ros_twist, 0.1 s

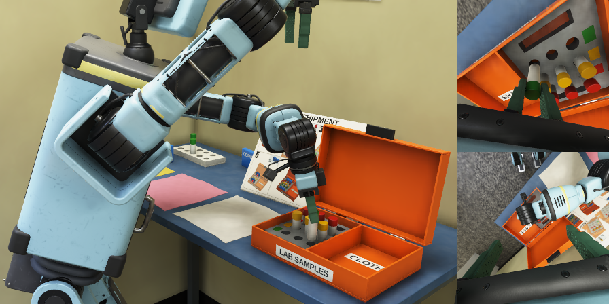R 429 -45 534, 0 0 -100, 0 100 0, 110. L 488 -78 116, 25 -4 -97, 21 98 1, 24. Base. Camera 93 -1263 636, 15 95 -28, 99 -15 2

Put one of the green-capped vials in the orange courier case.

right_twist: {linear: {x: 0.000, y: 0.000, z: 0.000}, angular: {x: 0.00, y: 0.00, z: 0.00}}
right_gripper: {position: 0.110}
left_twist: {linear: {x: 0.000, y: 0.000, z: 0.000}, angular: {x: 0.00, y: 0.00, z: 0.00}}
left_gripper: {position: 0.014}
cmd_vel: {linear: {x: 0.000, y: 0.000}, angular: {z: 0.00}}
